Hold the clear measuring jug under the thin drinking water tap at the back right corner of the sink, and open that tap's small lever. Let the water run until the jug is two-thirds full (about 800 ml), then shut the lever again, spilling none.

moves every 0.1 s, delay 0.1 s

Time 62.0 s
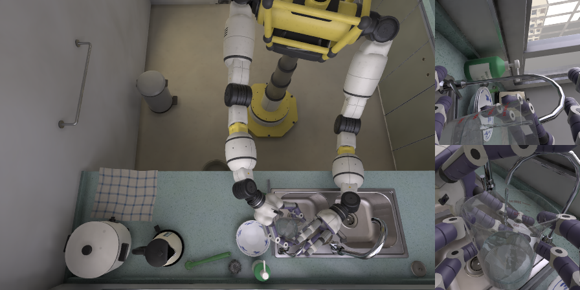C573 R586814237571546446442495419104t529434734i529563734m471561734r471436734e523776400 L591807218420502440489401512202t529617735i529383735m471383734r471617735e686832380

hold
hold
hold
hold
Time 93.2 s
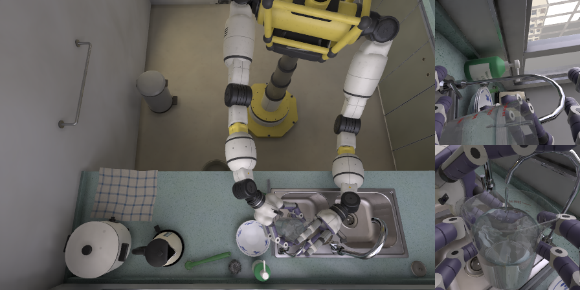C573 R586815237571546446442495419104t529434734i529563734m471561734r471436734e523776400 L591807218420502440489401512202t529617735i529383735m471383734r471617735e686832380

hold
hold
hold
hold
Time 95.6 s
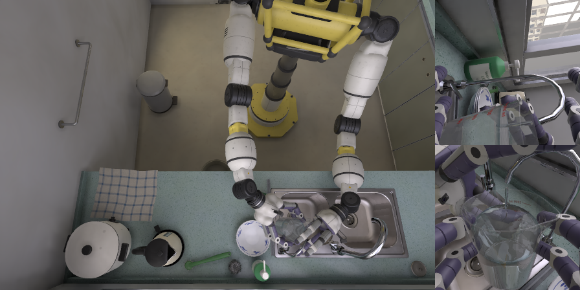C573 R586815237571546446442495419104t529434734i529563734m471561734r471436734e523776400 L591807218420502440489401512202t529617735i529383735m471383734r471617735e686832380

hold
hold
hold
hold
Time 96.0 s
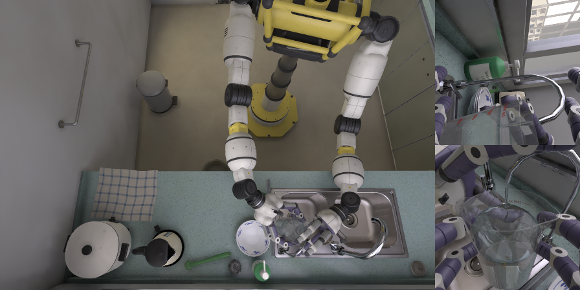C573 R586815237571546446442495419104t529434734i529563734m471561734r471436734e523776400 L591807218420502440489401512202t529617735i529383735m471383734r471617735e686832380

hold
L500496499
L499492497
L498488494
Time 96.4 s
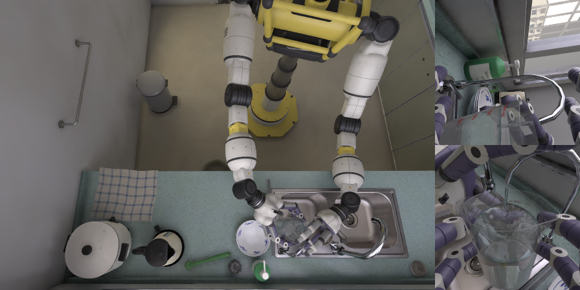C573 R586815237571546446442495419104t529434734i529563734m471561734r471436734e523776400 L591806218420502440489401512202t529617735i529383735m471383734r471617735e686831380

L498487492500501499500
L498488488501501498500
L498489486m500502501
L498492488501501499500
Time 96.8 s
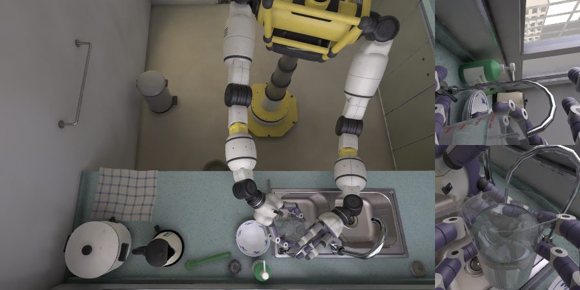C573 R586815237571546446442495419104t529434734i529563734m471561734r471436734e523776400 L590802214419503441488401511202t529617735i529383735m471381734r471617735e686826375

L499495492m500503501
L499496495m500504501
L499499499499499499500
Lm500505502
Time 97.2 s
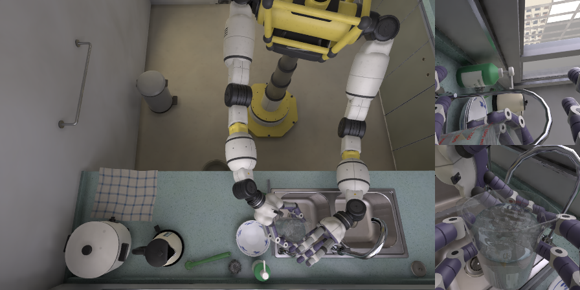C573 R586815237571546446442495419104t529434734i529563734m471561734r471436734e523776400 L590800210419505442487401510202t529617735i529383735m471381734r471617735e685820371

hold
L500499501499500501500m500505502
R499498503 L500498502
R498498507500500499500 L501498505
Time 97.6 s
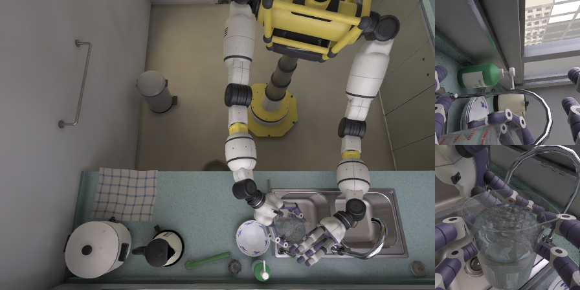C573 R586815237571546446442495419104t529434734i529563734m471561734r471436734e523776400 L590800210419506442486402510202t529617735i529383735m471382734r471617735e686821371

R496498514499500498500 L502498509499499500500m500504502e500512509
R495498521499500497500e484548517 L504499512m500502501
R494499527498499496500 L505497514499498501500m500498499
R494496529497499495500 L506495514m500497499
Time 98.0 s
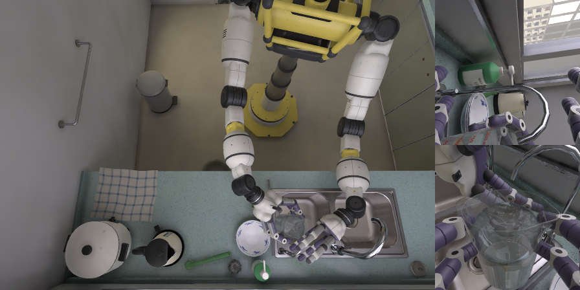C573 R585815243570545445441495420104t529434734i529563734m471561734r471436734e517791405 L591799214420506441485402510202t529617735i529383735m471386736r471617735e686825374

R494495531497500494500 L506494516500499500500
R494493532497502493500 L506491516501499499500
R495490536496504492500e489553536 L506487516502499498500
R492486540495506491500e493555542 L506484516503499496500
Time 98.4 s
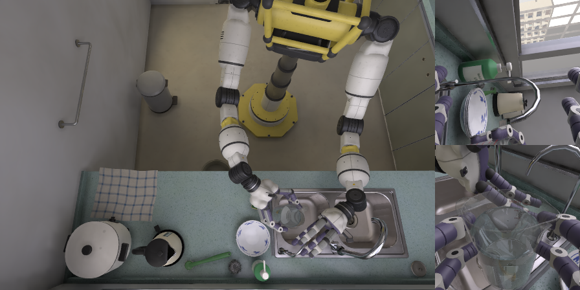C573 R582813255571539441438496422104t529434734i529563734m471561734r471436734e509812417 L594797220422506438485402509202t529617735i529383735m471383735r471617735e690831379

R483486539495506490500 L507480515504500494500
R473487535496505491500 L507477515504500493500
R461492527497503494500e483525530 L506480513504499494500e505493493
R453494519498501496500e480514521 L504484510504499495500e502494494
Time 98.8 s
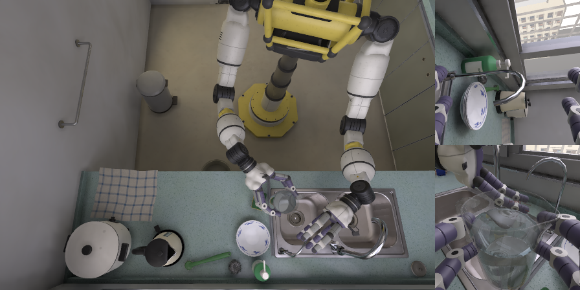C573 R575807271567527431428498430104t529434734i529563734m471561734r471436734e505834436 L597790226424516437477403503202t529617735i529383735m471383735r471617735e694831379

R449497512499500497500e475505514 L503490506503500497500e502494494
R447499508e473500511 L503494504501501498500e503495495
R446499507500500499500e473497509 L502497502
R446499507e474496508
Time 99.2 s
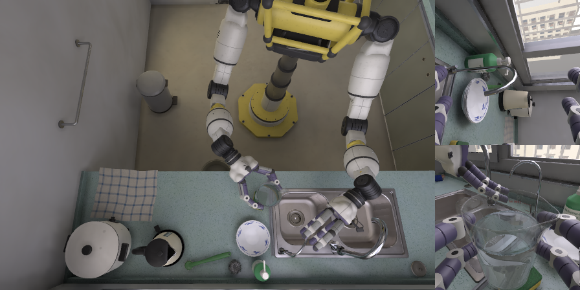C573 R554806278566523428426500432104t529434734i529563734m471561734r471436734e495839444 L598785230426522437472404499202t529617735i529383735m471383735r471617735e695829377

R446499506500501500500e475496508
R446499507e475495508
R445498507500501500500e475495509
R446498507500502500500e477494508
